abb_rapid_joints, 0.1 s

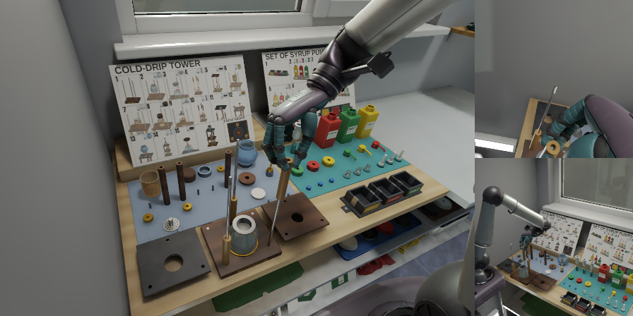R joints 26 21 3 107 35 81 -108, 375 -25 1088, -33 12 -94, 24 97 4, 8, tips 15 35 124, 24 56 125, 5 59 124, -9 40 61, -20 38 55. Torso joints 748. Base. Camera 93 226 1383, 69 -36 -63, -41 -91 6
MoveAbsJ [26.1,21.5,2.7,106.8,34.7,81.1,-107.6], vmax, fine, tool0;
g_MoveTo 7.8;
Set_thumb [14.8,34.8,123.7];
Set_index [23.8,56.0,125.4];
Set_middle [5.3,59.3,124.2];
Set_ring [-9.3,39.7,61.3];
Set_little [-20.3,38.1,54.7];
Set_torso [748.3];
Set_base [0.0,0.0,0.0];

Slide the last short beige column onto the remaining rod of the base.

MoveAbsJ [25.8,29.4,2.9,106.5,34.3,77.6,-108.7], vmax, fine, tool0;
g_MoveTo 0.0;
Set_thumb [16.8,50.7,117.6];
Set_index [21.9,47.5,121.7];
Set_middle [5.3,52.3,121.5];
Set_ring [-9.4,39.9,61.3];
Set_little [-19.8,38.0,54.9];
Set_base [-0.1,0.0,0.0];
